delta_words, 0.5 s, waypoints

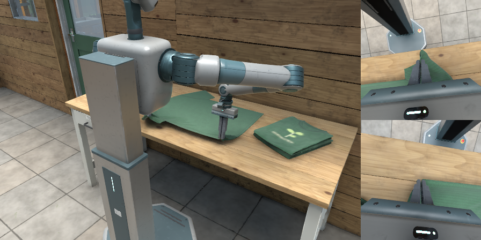R 196 797 1297, -9 99 -13, -80 0 60, 4. L -210 749 1491, -15 97 -21, -80 0 60, 5. Base. Camera 1648, -1 47 88, 100 3 0

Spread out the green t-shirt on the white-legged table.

R left 5 down 13 near 6 tipaway 3 tipright 2 open 2 L left 7 down 26 near 9 tipaway 0 open 2 B500500500
